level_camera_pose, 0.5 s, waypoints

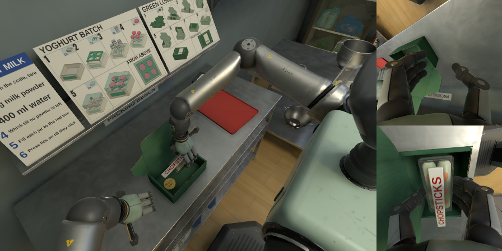R -50 758 473, 0 100 1, 75 1 -66, 53, tips 0 -36 145, 23 34 147, 0 34 147, -23 34 147. L -193 690 234, 9 93 37, -93 21 -29, 52, tips 0 36 145, 23 -34 147, 0 -34 147, -23 -34 147. Base. Camera 886, -3 76 65, 100 4 0
R488689368500600501575501434053t500500500i500500500m500500500r500500500 L452673308509593537407521471052t500500500i500500500m500500500r500500500 B500500500

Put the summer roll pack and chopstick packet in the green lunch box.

R486691367500600500575501434038t500512498i500493499m500492499r500492499 L452672309509593537407521471052
